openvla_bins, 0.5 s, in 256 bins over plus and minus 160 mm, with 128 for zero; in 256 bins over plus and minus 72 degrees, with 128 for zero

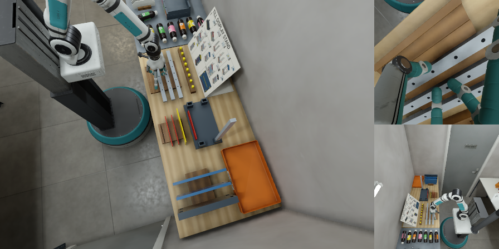R -179 -325 1120, -3 31 95, 96 -24 11, 37, tips 0 -26 147, 111 -36 131, 15 22 146, -15 21 146, -111 -36 131. Base. Camera 1026, 3 -31 -95

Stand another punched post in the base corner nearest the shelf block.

127 134 147 128 128 128 59 128 128 128 128 128 128 128 128 128 128 128 128 128 128 128 128 128 128
